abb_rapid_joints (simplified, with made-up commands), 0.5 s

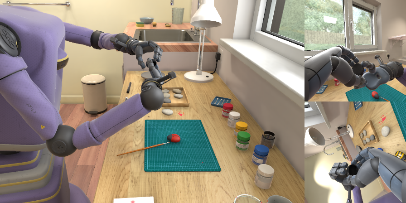R joints 36 13 3 95 99 -80 96, 562 -152 221, -7 81 58, 45 54 -71, 31, tips 17 15 105, 26 62 106, 7 62 106. L joints 82 17 -77 99 20 -26 90, 559 -137 234, 8 -83 -56, -79 29 -55, 42, tips 17 -9 106, 26 -66 107, 7 -66 107. Torso joints 227. Camera 364 -975 471, 21 88 -42, 97 -23 1
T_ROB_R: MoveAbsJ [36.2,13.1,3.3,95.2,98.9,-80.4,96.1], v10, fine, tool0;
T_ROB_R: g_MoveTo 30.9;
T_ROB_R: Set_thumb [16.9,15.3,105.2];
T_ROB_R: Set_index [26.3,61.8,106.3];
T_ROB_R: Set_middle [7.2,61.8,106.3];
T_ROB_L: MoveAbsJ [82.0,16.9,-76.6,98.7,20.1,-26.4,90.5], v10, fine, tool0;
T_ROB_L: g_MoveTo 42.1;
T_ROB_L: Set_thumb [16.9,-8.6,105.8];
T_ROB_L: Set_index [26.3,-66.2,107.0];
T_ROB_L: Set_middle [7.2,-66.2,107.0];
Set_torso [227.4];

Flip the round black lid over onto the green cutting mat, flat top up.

T_ROB_R: g_MoveTo 16.0;
T_ROB_R: Set_thumb [17.2,25.1,103.4];
T_ROB_R: Set_index [26.3,54.7,104.4];
T_ROB_R: Set_middle [7.2,58.3,105.5];
T_ROB_L: MoveAbsJ [81.6,16.5,-76.6,98.1,19.8,-26.1,90.4], v10, fine, tool0;
T_ROB_L: g_MoveTo 42.3;
T_ROB_L: Set_thumb [16.9,-10.9,105.9];
T_ROB_L: Set_index [26.3,-68.8,107.0];
T_ROB_L: Set_middle [7.2,-68.8,107.0];
